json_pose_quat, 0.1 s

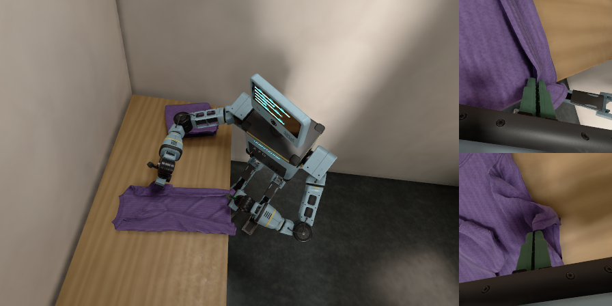R 573 -374 83, 12 -21 -97, -87 -49 0, 1. L 331 -47 23, -20 -62 -76, -94 -10 33, 3. Base. Camera 1033 242 1436, -54 -28 -80, -63 76 16
{"right": {"position": [0.573, -0.374, 0.083], "rotation": [0.063, 0.857, -0.500, 0.104], "gripper": 0.001}, "left": {"position": [0.331, -0.047, 0.023], "rotation": [0.324, 0.732, -0.587, 0.121], "gripper": 0.003}, "base": [0.000, 0.000, 0.000]}

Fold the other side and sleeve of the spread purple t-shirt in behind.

{"right": {"position": [0.570, -0.376, 0.080], "rotation": [0.060, 0.853, -0.508, 0.101], "gripper": 0.000}, "left": {"rotation": [0.324, 0.731, -0.588, 0.121], "gripper": 0.000}}
